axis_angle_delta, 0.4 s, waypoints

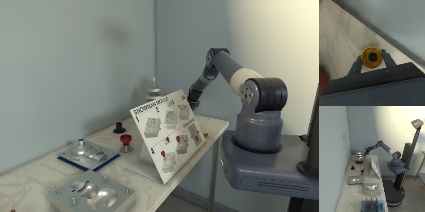R 351 -675 30, 29 -43 -86, -84 -55 -1, 57. Base. Camera 256 715 504, 19 -94 -29, -98 -20 0

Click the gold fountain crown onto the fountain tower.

position: 1.9 1.7 12.6; rotation: -0.05 -0.02 1.00 3.6; gripper: 4.7
base: 0.0 0.0 0.0
